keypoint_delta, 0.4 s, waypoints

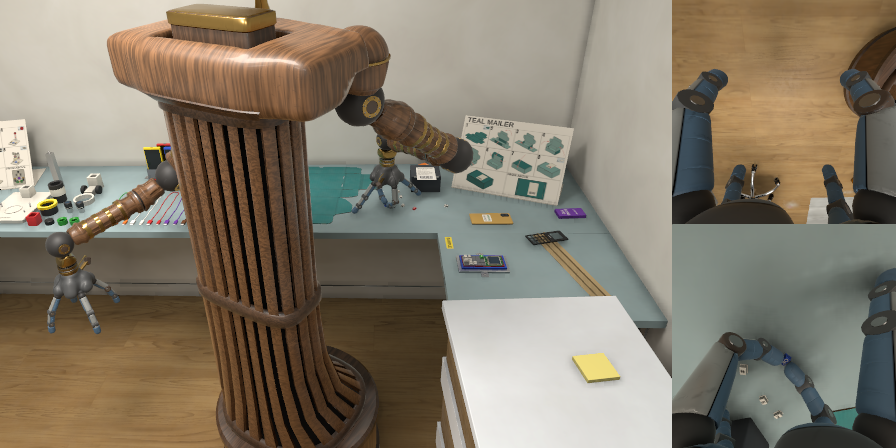R 159 1082 1910, 0 100 0, -41 0 91, 10, tips 0 -15 163, 142 0 161, 0 15 163, -146 0 158. L -910 1204 1450, 0 100 0, 75 0 66, 195, tips 0 110 179, 110 0 179, 0 -110 179, -110 0 179. Base. Camera 1866, -2 52 85, 100 4 0

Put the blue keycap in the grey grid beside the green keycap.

R500500500496500509504500491t500507500i504500496m500493500r500500500 L500500500501500499499500501 B500500500
